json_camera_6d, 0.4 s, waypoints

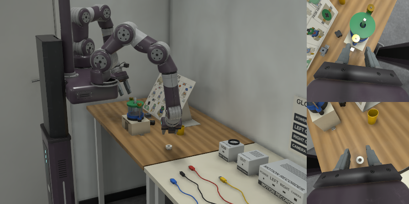R 80 145 1894, -6 45 89, 100 -3 8, 48. L -161 -55 2181, 38 91 -16, -75 20 -63, 44. Base. Camera 803, 0 -95 -30
{"right": {"position": [0.080, 0.145, 1.894], "rotation": [-0.060, -0.892, 0.448, 0.997, -0.029, 0.076], "gripper": 0.048}, "left": {"position": [-0.161, -0.055, 2.181], "rotation": [0.544, -0.359, -0.759, -0.749, 0.201, -0.632], "gripper": 0.044}, "base": [0.000, 0.000, 0.000]}

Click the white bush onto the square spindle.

{"right": {"position": [0.077, 0.174, 1.863], "rotation": [-0.058, -0.880, 0.471, 0.997, -0.025, 0.075], "gripper": 0.048}, "left": {"position": [-0.178, -0.045, 2.197], "rotation": [0.408, -0.587, -0.699, -0.766, 0.196, -0.612], "gripper": 0.044}, "base": [0.000, 0.000, 0.000]}
